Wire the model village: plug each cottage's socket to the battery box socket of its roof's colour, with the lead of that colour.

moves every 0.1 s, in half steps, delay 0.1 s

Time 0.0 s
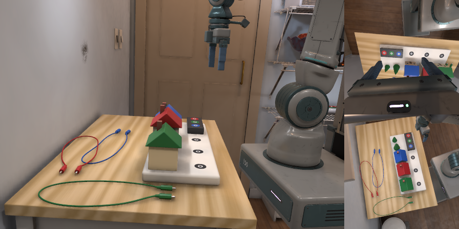C513 R538516506500600501514501401110e607440455

hold
B495500500
B482500500
B466500500
B455500500
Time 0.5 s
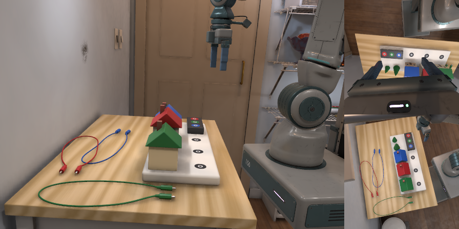C513 R544517507500600501514501401110e614440456

B456500500
B467500500
hold
hold
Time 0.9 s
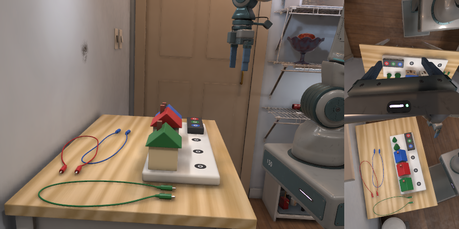C513 R559516509499600501514501401110e626440458

hold
hold
hold
hold
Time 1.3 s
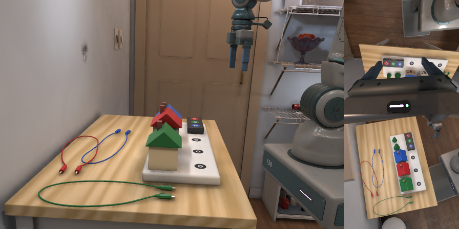C513 R558516509500600501514501401110e627440458

hold
R480510500
R455524502500500500493
R427538502
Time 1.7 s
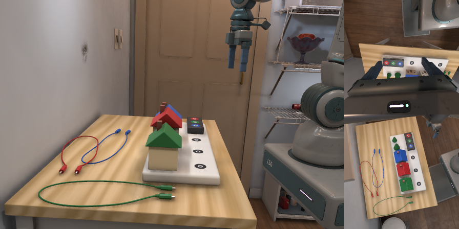C513 R555518509500600501514501401110e625440458

R409546504502496498486
R402548503507486494500
R402546503512476489487
R404536502515470486500
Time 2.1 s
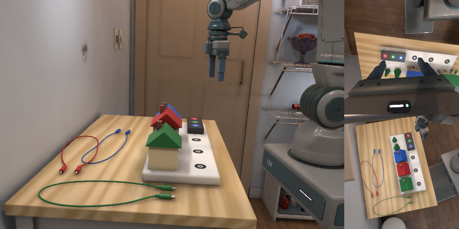C513 R534528511504600505523504403077e598440458

R404530502517468484486
R404526502517468484500
R404522502517468484487
R404516502515468484500
